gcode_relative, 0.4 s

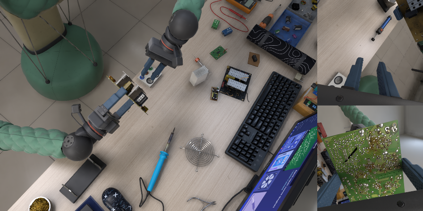R 836 -147 273, 3 96 29, 0 -29 96, 108. L 801 -17 209, -8 -58 -81, -74 -51 43, 27. Base. Camera 1111 -373 1036, -23 33 -92, 72 69 7

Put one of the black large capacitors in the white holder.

T1 G91 G1 X0.0 Y0.0 Z0.0 A0.0 B0.0 C0.0 S98.1
T2 G91 G1 X56.5 Y-33.7 Z85.5 A-23.3 B6.2 C5.4 S26.9
